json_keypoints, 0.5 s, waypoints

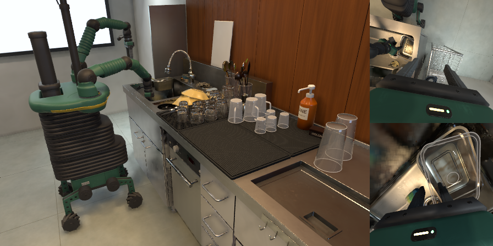R 535 129 79, 0 0 -100, 47 88 0, 41. L 496 408 448, 0 0 -100, 0 100 0, 80. Base. Camera -96 -1806 835, 40 82 -41, 89 -45 -4
{"right": {"points": [534.7, 129.1, 198.9, 520.5, 102.1, 78.9, 549.2, 155.4, 78.8]}, "left": {"points": [496.0, 408.7, 567.9, 496.4, 458.3, 447.7, 496.2, 357.9, 448.1]}, "base": [0.0, 0.0, 0.000]}

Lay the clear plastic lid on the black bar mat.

{"right": {"points": [534.6, 129.3, 197.2, 520.4, 102.2, 77.2, 549.1, 155.5, 77.1]}, "left": {"points": [495.9, 408.7, 567.9, 496.4, 458.3, 447.7, 496.1, 357.9, 448.2]}, "base": [0.1, -0.1, 0.000]}
